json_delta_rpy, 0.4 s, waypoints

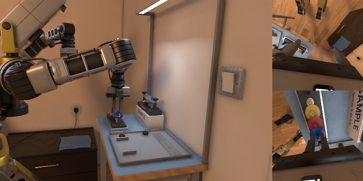R 456 -75 886, 0 0 -100, 94 -34 0, 19. L 292 137 1063, 0 0 -100, 0 100 0, 110. Base. Camera -40 -886 1168, 59 79 -18, 80 -59 3

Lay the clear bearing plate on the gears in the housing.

{"right": {"position": {"x": 7.0, "y": -25.5, "z": 40.4}, "grip": 0.47}, "base": {"forward": -0.1, "left": 0.0, "turn_left": 0.0}}
